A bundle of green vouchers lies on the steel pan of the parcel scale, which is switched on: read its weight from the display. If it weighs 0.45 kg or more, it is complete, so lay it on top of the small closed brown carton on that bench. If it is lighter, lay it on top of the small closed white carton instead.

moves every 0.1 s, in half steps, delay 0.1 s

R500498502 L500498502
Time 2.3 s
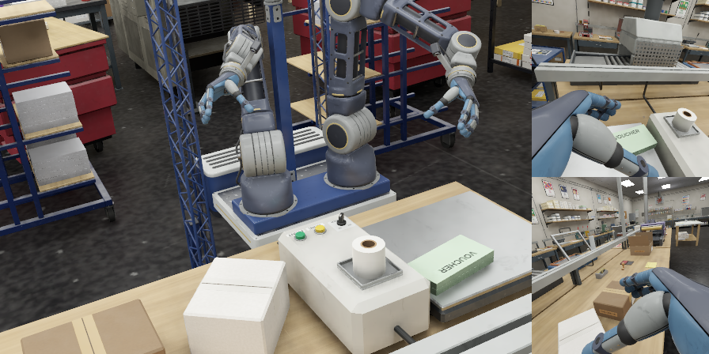C526 R463620590530552420410487458081t513490603i518589604m503590605r489590602e469617719 L580635585430557457446496584081t513510603i518411604m503411605r489410602e541582675

Rt500499500i500502500
Rt500493497i500508496m500505498r500502499
R498500502t499486493i500515491m500512493r500508496
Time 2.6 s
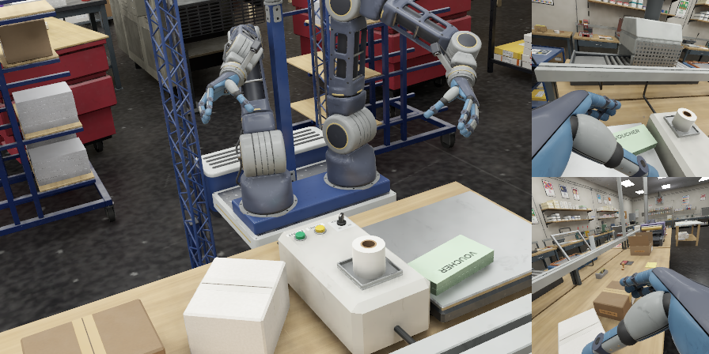C526 R463620590530552420410487458081t512489603i518589604m503590605r489590602e469617719 L580635585430557457446496584081t513510603i518411604m503411605r489410602e541582675

Rt500483489i500518488m500516489r500515490
Rt499486489i500516487m500516488r500516489
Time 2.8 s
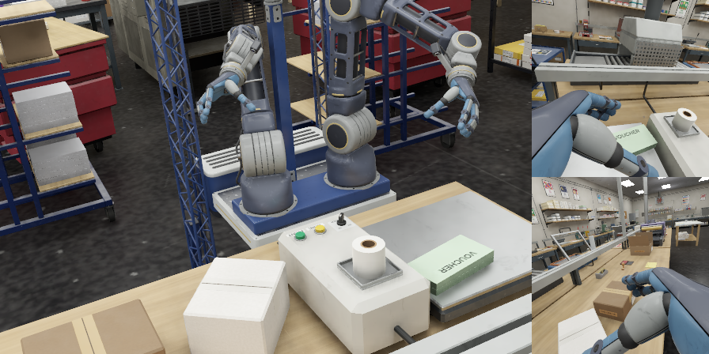C526 R463620590530552420410487458081t512478598i518600599m503600599r489597598e469617719 L580635585430557457446496584081t513510603i518411604m503411605r489410602e541582675

Rt500492492i500508492m500511491
Rt500496495i500505494r500508493
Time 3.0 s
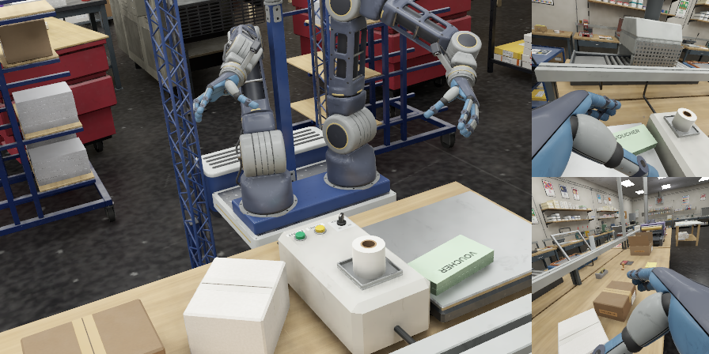C526 R463620590530552420410487458081t512472592i518607594m503607594r489605593e469617719 L580635585430557457446496584081t513510603i518411604m503411605r489410602e541582675

hold
hold
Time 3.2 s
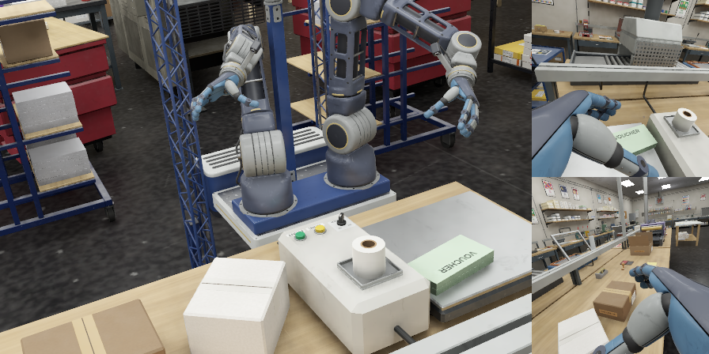C526 R463620590530552420410487458081t512470590i518609591m503610591r489609589e469617719 L580635585430557457446496584081t513510603i518411604m503411605r489410602e541582675

hold
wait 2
R512492492503498507500t500501502i500495504m500496504r500497503 L496496522499502496500
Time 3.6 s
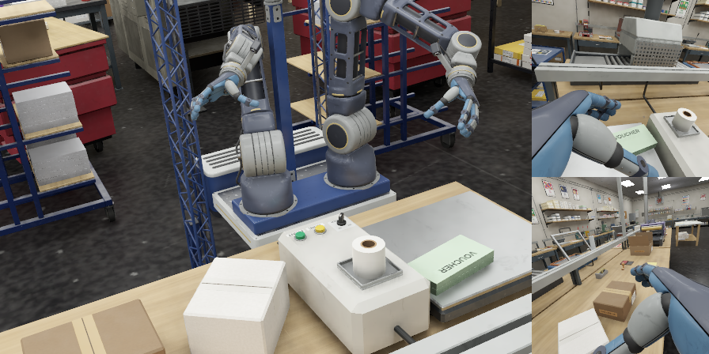C526 R463620590530552420410487458081t512469589i518610590m503611591r489611587e469617719 L580635585430557457446496584081t513510603i518411604m503411605r489410602e541582675

R526486480508494514500t500504505i500494505m500495505r500495505 L492492547497506491500e483500529
R540484468511490520500 L492482572498514486500e477500541
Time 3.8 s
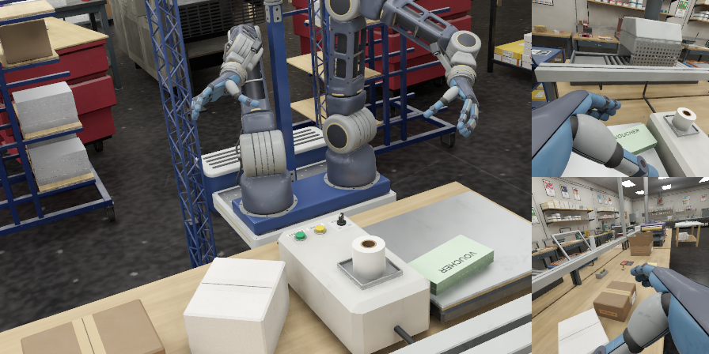C526 R464619589529553421411486457081t512469589i518609591m503610591r489610588e469616718 L580635587430558457446497584081t513510603i518411604m503411605r489410602e540582676

R553480461514488527500t500504503i500497502m500496503r500496503 L491476588499520480500
R564480460513486529500 L490478596498518477500
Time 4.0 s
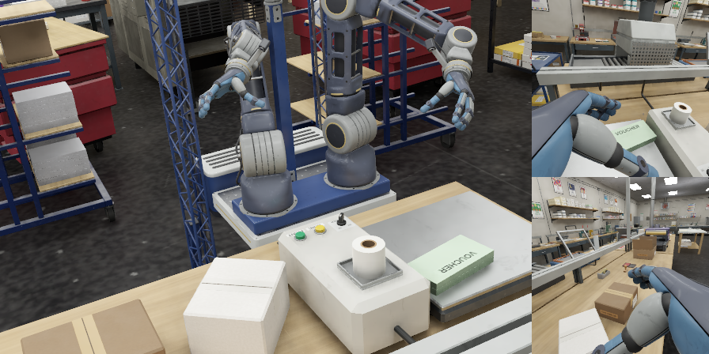C526 R468618586528559424414481453081t512472593i518605594m503606595r489607591e468611714 L579633594431561460451501587081t513510603i518411604m503411605r489410602e537582681

R568484461513484529500t500501499i500498501 L483488597495516481500
R572490462513484529500t500506503i500494503m500496501 L471506595493510485500
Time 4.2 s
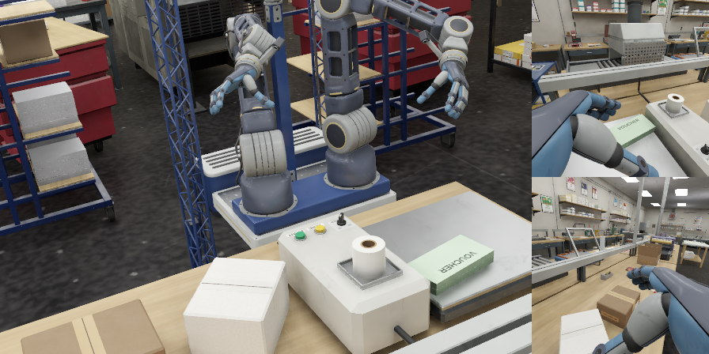C526 R475616581525566429419474448081t512474594i518604595m503605596r489605592e469605709 L578631605434566464457506590081t513510603i518411604m503410605r489410602e533583686

R575494464511484528500t500501501i501500500m500499500e498458441 L458524588490502488500
R575498466509484530500t500504503i500497502m500498501e498462441 L446538578490498490500
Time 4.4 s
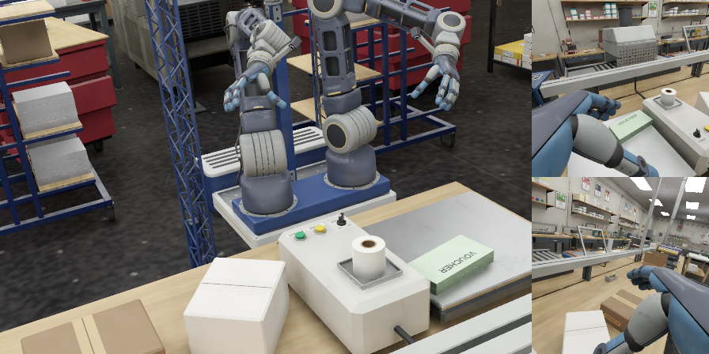C526 R483615577521572434425469441081t512475594i518602596m503604596r489605592e470600702 L576632615437569465461511591081t513510603i518411604m503410605r489410602e528584692

R576504469507482530500t500497498i500503498m500502499e508464443 L442544567489496492500
R576512472507482530500t500498499e510466443 L453536547489496496500
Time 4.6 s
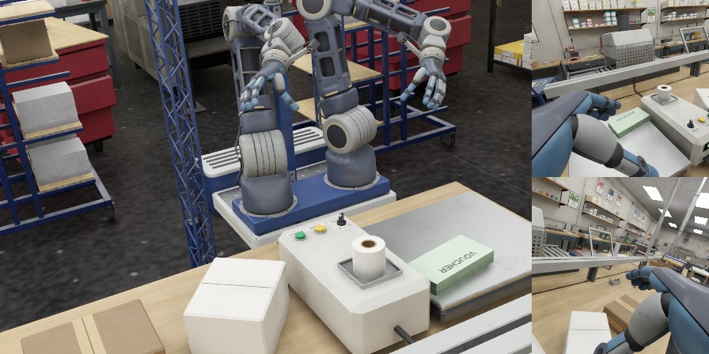C526 R491615573516577438433463436081t512477596i518601596m503602597r489605592e470596695 L570636624440570461461517590081t513510603i518411604m503410605r489410602e520587699

R573516474507484530500m500502499e512470441 L469524527492498499500
R571522476507484530500 L484512511
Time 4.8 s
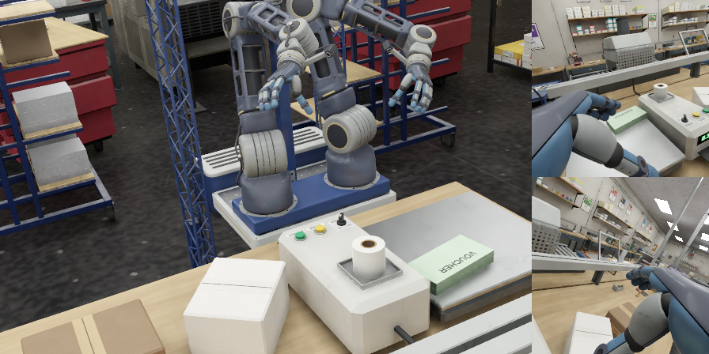C526 R499617570511581442442458430081t512475595i518602595m503603596r489605592e471592689 L565640629442569456459522589081t513510603i518411604m503410605r489410602e514589704

R571528478507482530500
R569530477505482529500 L500500502
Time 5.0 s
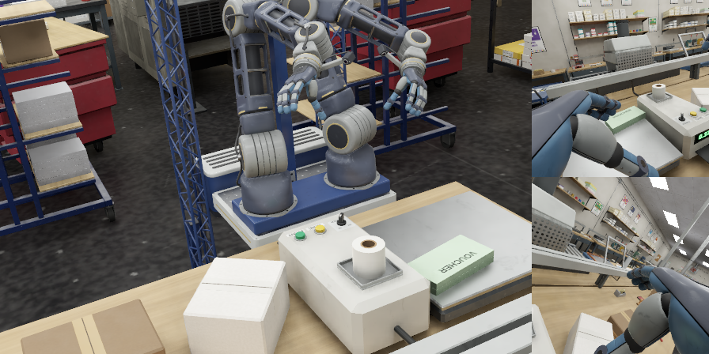C526 R507619567505583445452454426081t512475595i518603595m503604596r489605592e473589682 L563642631442568455459523588081t513510603i518411604m503410605r489410602e512590705

R567534479505482529500
R564540481505480529500
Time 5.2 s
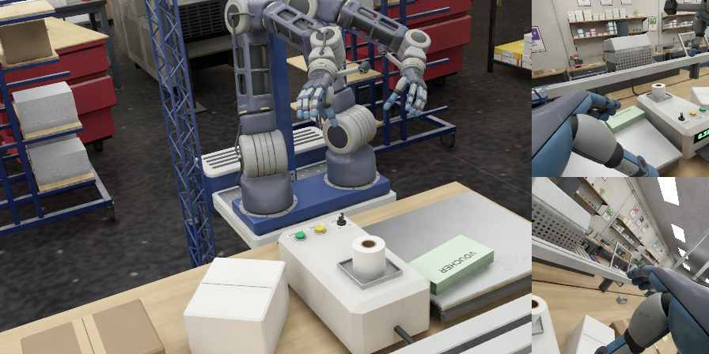C526 R517624563497585447465450421081t513475595i518603595m503604596r489605592e477585672 L563642631442569456459523588081t513510603i518411604m503410605r489410602e512590705

R562544482505480529500
R562546484505480527500 L498498502
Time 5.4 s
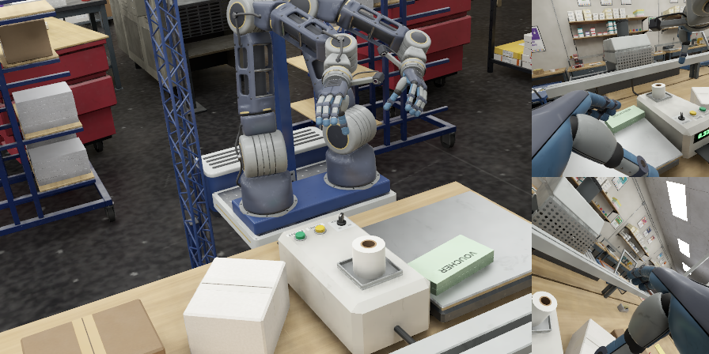C526 R522627562493586449474449418081t513475595i518603595m503604596r489605592e478584668 L563642631442569456459523588081t513510603i518411604m503410605r489410602e512590705

R562548484507480528500
R562552484507480528500
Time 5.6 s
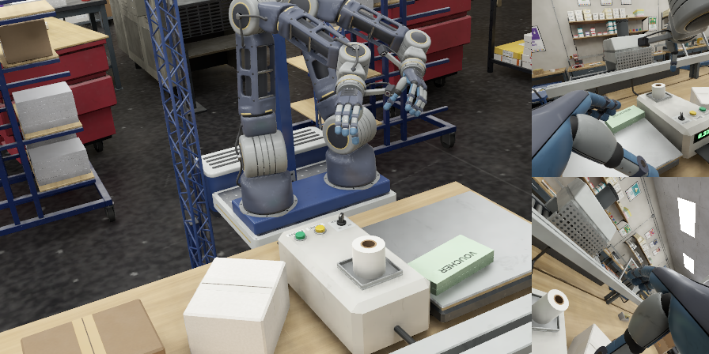C526 R529633560487586450486449415081t513475595i518603595m503604596r489605592e480583660 L563642631442569456459523588081t513510603i518411604m503410605r489410602e512590705

R562556484507478528500
R564558485510478526500
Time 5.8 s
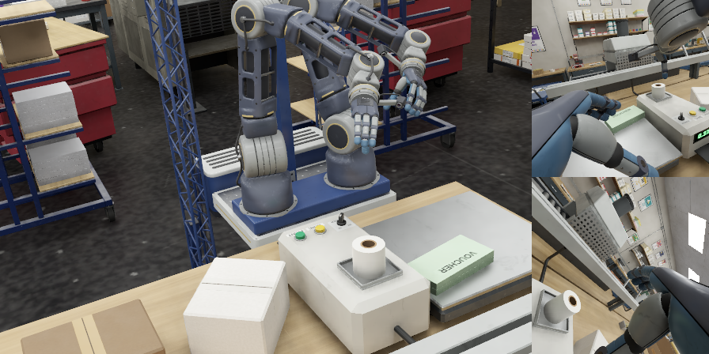C526 R537640557480585452502451413081t513475595i518603595m503604596r489605592e483583645 L563642631442569456459523588081t513510603i518411604m503410605r489410602e512590705

R564560485510478526500
R566564485512478524500
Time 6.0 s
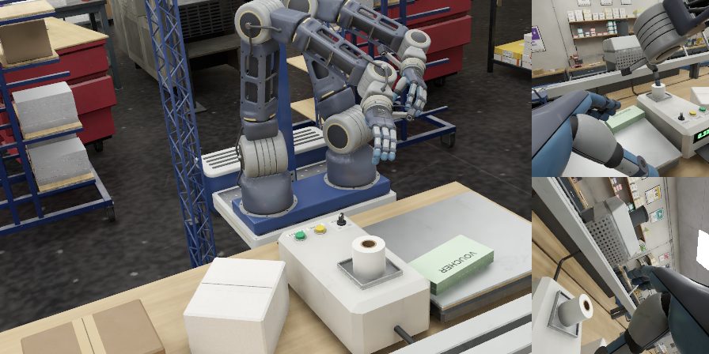C526 R543645556477585453511454412081t513475595i518603595m503604596r489605592e485583639 L563642631442569456459523588081t513510603i518411604m503410605r489410602e512590705

R569564486512478522500
R569566486514478523500
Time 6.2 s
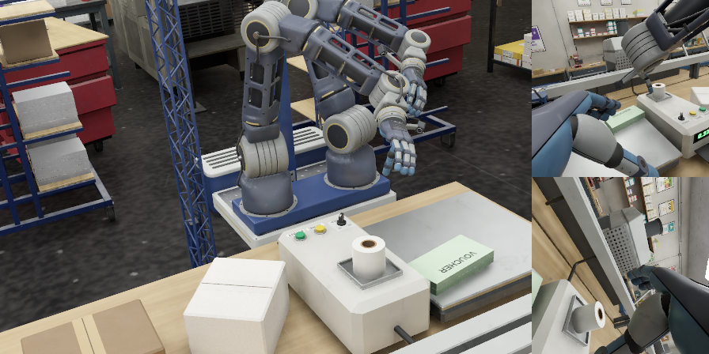C526 R550652554472585455523460411081t513475595i518603595m503604596r489605592e489586628 L563642631442569456459523588081t513510603i518411604m503410605r489410602e512590705

R569570488516480523500
R571570488517480521500
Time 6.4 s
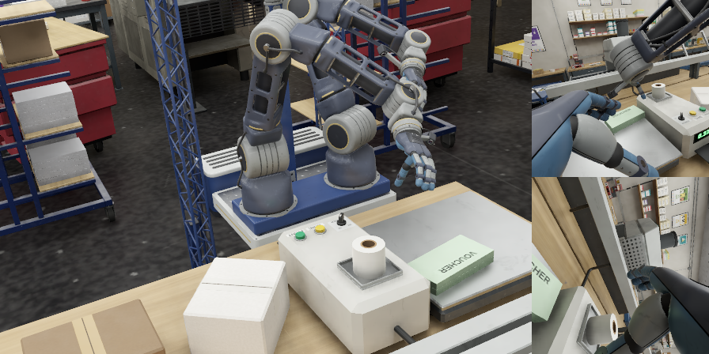C526 R558660552468585457533468412081t513475595i518603595m503604596r489605592e494589618 L563642631442569456459523588081t513510603i518411604m503410605r489410602e512590705

R571570488515480517500
R569572490516480515500
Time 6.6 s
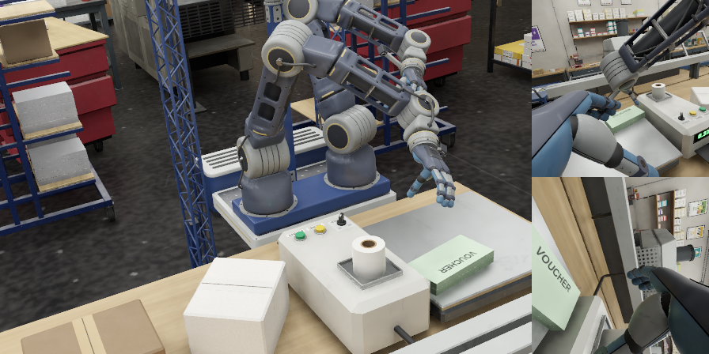C526 R566668550464584460542477412081t513475595i518603595m503604596r489605592e500595609 L563642631442569456459523588081t513510603i518411604m503410605r489410602e512590705

R564570491516480515500
R548554494514486513500e538548456
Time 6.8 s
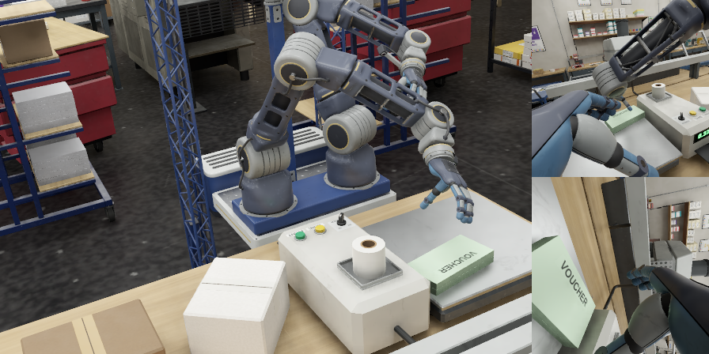C526 R574676549462585463550485415081t513475595i518603595m503604596r489605592e506601602 L563642631442569456459523588081t513510603i518411604m503410605r489410602e512590705

R529536497509490508500
R512516500
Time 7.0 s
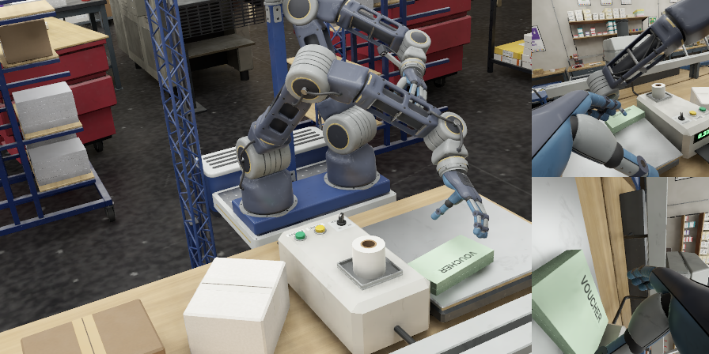C526 R579683548459584465555493417081t513475595i518603595m503604596r489605592e511607597 L563642631442569456459523588081t513510603i518411604m503410605r489410602e512590705

R504502503
R500498502
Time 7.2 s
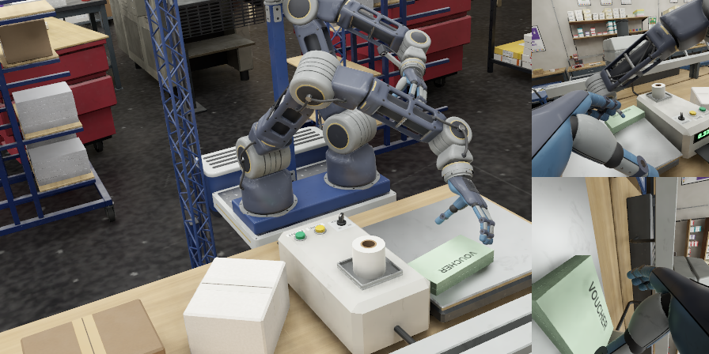C526 R581685548459584466558495418081t513475595i518603595m503604596r489605592e512609596 L563642631442569456459523588081t513510603i518411604m503410605r489410602e512590705

hold
hold
hold
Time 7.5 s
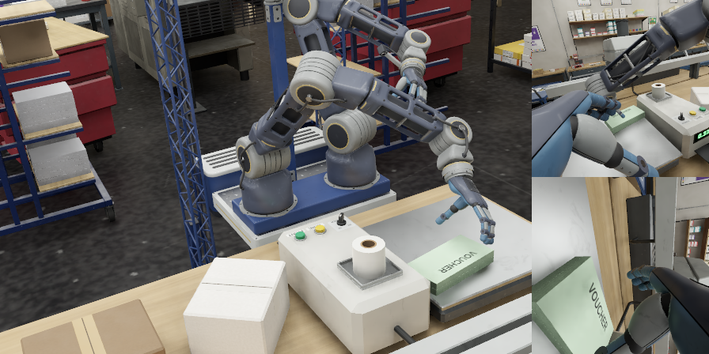C526 R581685548459585466558495418081t513475595i518603595m503604596r489605592e512609596 L563642631442569456459523588081t513510603i518411604m503410605r489410602e512590705

R497496504 L497498504
L497496504
hold
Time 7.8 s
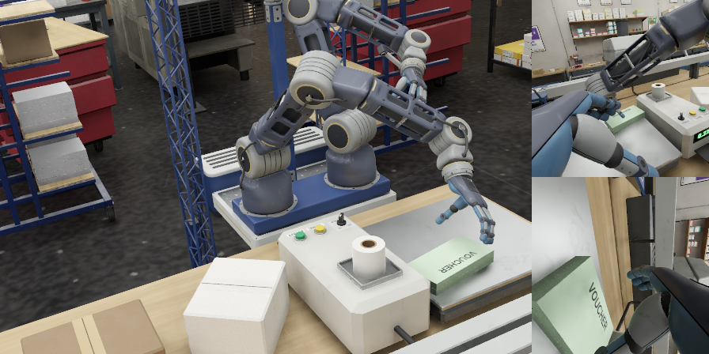C526 R581685548459585466558495418081t513475595i518603595m503604596r489605592e512608596 L563642631442569456459523588081t513510603i518411604m503410605r489410602e512590705

hold
hold
R492506499505500495500t500505504i500497503m500495504r500496503
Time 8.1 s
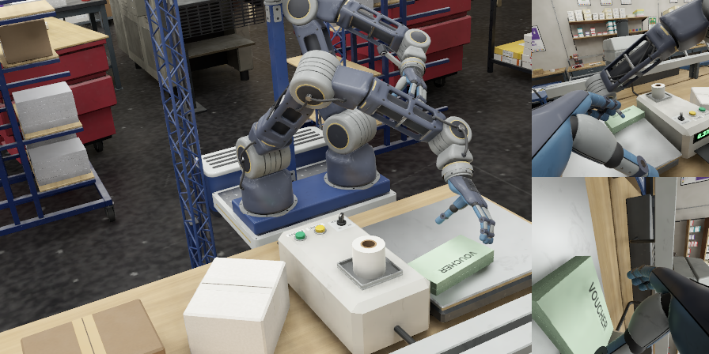C526 R581685548459585466558495418081t513475595i518603595m503604596r489605592e512608596 L563642631442569456459523588081t513510603i518411604m503410605r489410602e512590705

R485516495508500489500
R477528490511498484500t500504503i500496503r500496503
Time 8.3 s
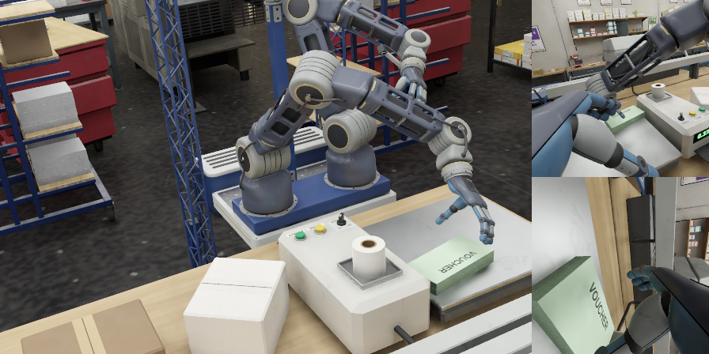C526 R581686548460586467558495418081t512476595i518603595m503604597r489604593e511608596 L563642631442569456459523588081t513510603i518411604m503410605r489410602e512590705

R474540487514498480500t500503500i500498501m500499500r500497502
R472546487511498486500t501514504i500492503m500496500
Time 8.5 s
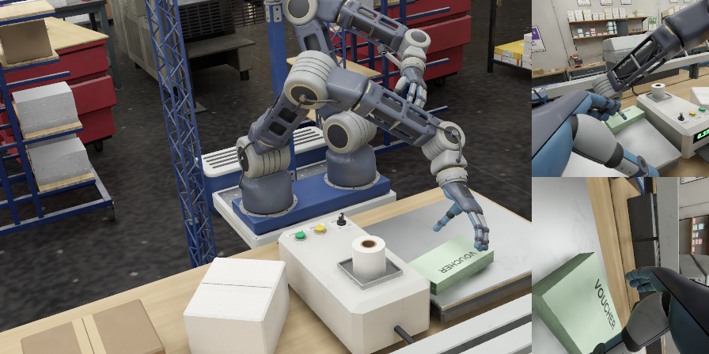C526 R579689547466589470558495418081t512479598i518601597m503600600r489601595e508608594 L563642631442568456459523588081t513510603i518411604m503410605r489410602e512590705

R476546488505498493500t500501500i500499501m500499500r500499501
R485534491t500506502i500495502m500496501
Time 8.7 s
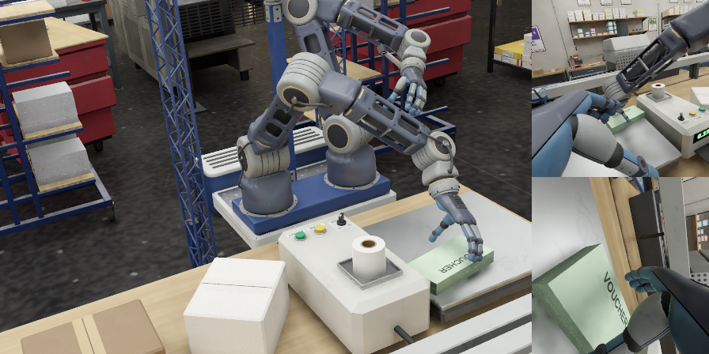C526 R576695545471592474558495419081t513483599i518598598m503599599r490600596e505608592 L563642631442569456459523588081t513510603i518411604m503410605r489410602e512590705

R490520496t500492497i500503499m500502500
Rt500495498
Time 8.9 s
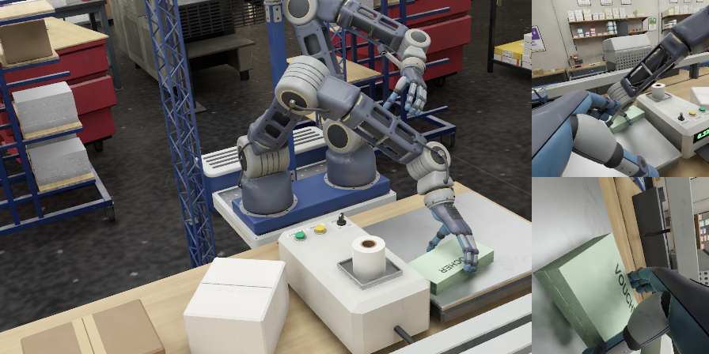C526 R574699544473593475558495419081t513485600i518597599m503597600r490599597e505610590 L563642631442569456459523588081t513510603i518411604m503410605r489410602e512590705

Rm500502500
hold
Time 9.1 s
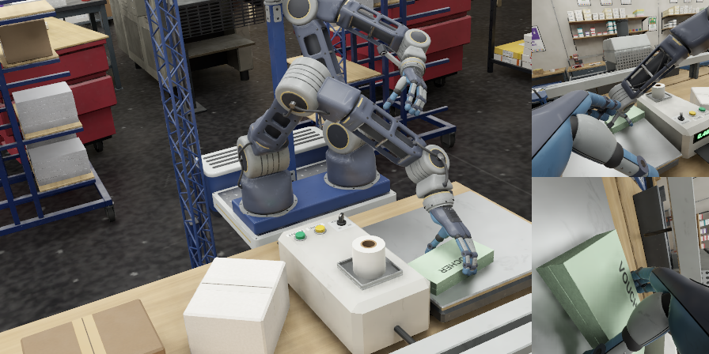C526 R574700544473593474558495419081t513482599i518598598m503598600r490599597e505610590 L563642631442569456459523588081t513510603i518411604m503410605r489410602e512590706

hold
Rt500504502m500495503r500495503
hold
